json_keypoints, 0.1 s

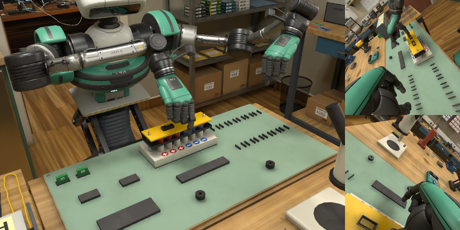R 520 20 1002, 0 -1 -100, 100 2 0, 41, tips 15 7 124, 15 84 125, 6 43 74, -10 40 66, -22 39 60. L 529 334 1063, 0 1 -100, -20 98 1, 11, tips 15 -29 124, 16 -65 126, 6 -43 74, -10 -40 66, -22 -39 60. Base. Camera 1207 -392 1475, -76 43 -49, 50 87 -3
{"right": {"points": [520.5, 20.2, 1122.2, 489.5, 18.8, 1002.4, 550.4, 20.2, 1002.1], "thumb": [15.3, 7.5, 124.3], "index": [15.1, 83.6, 125.3], "middle": [6.4, 43.3, 74.2], "ring": [-10.0, 40.3, 65.9], "little": [-21.5, 39.2, 59.7]}, "left": {"points": [529.2, 333.1, 1183.3, 526.3, 348.9, 1063.4, 532.5, 318.9, 1063.2], "thumb": [14.7, -28.7, 124.4], "index": [15.6, -65.5, 125.5], "middle": [6.2, -43.2, 74.1], "ring": [-9.9, -40.4, 65.6], "little": [-21.6, -38.6, 59.9]}, "base": [0.0, 0.0, 0.000]}

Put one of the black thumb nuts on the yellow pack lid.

{"right": {"points": [542.1, 13.6, 1113.8, 520.1, 12.6, 993.8, 563.6, 13.6, 993.7], "thumb": [15.3, 20.5, 124.3], "index": [15.1, 71.6, 125.3], "middle": [6.5, 43.0, 74.6], "ring": [-10.0, 40.4, 66.1], "little": [-21.3, 39.3, 59.7]}, "left": {"points": [529.1, 333.3, 1183.4, 526.1, 349.2, 1063.5, 532.3, 319.0, 1063.3], "thumb": [14.8, -28.8, 124.4], "index": [15.4, -64.5, 125.5], "middle": [6.1, -43.2, 74.3], "ring": [-10.0, -40.5, 65.5], "little": [-21.1, -38.9, 59.5]}, "base": [0.0, 0.1, 0.000]}
